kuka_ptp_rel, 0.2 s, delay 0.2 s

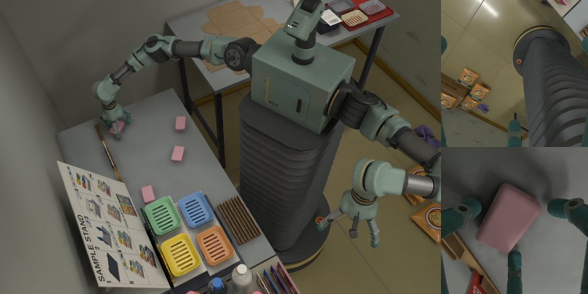R joints 23 75 -45 59 110 -76 -108, 326 -688 12, -1 0 -100, -30 96 0, 79, tips 0 -48 147, 41 24 146, -41 24 146. L joints 113 73 -86 124 -121 137 -41, 343 358 378, 0 1 -100, 72 -70 -1, 142, tips 0 82 147, 71 -41 147, -71 -41 147. Torso joints 453. Base. Camera 913 393 1419, -44 -37 -82, -60 80 -4

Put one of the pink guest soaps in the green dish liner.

R: GRIP(68.2)
R: SET_thumb({thumb_x 0.0, thumb_y 1.0, thumb_z 0.0})
R: SET_index({index_x 0.0, index_y -1.0, index_z 0.0})
R: SET_middle({middle_x 1.0, middle_y -1.0, middle_z 0.0})
